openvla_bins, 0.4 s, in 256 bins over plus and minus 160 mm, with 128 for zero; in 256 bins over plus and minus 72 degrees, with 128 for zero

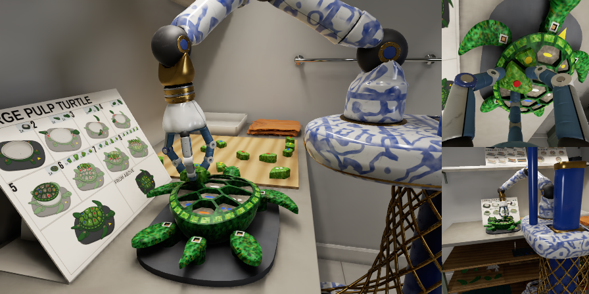R -60 48 637, 13 94 32, 89 4 -46, 37, tips 0 -27 146, 23 13 146, -23 13 146. Base. Camera 1149, -1 -96 -29

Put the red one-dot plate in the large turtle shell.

129 130 127 128 128 128 39 128 128 128 129 129 129 127 128 129 128 128 128
